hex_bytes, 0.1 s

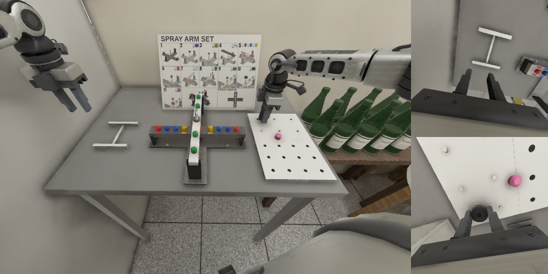R 230 387 479, 0 100 1, -10 1 -99, 34. L -374 270 379, 0 100 -1, 100 0 -1, 36. Base. Head -20 46. Camera 418, 0 72 69, 100 0 0

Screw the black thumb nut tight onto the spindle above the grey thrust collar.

72186375F800800800C77800800800800800800AD2800800800800800
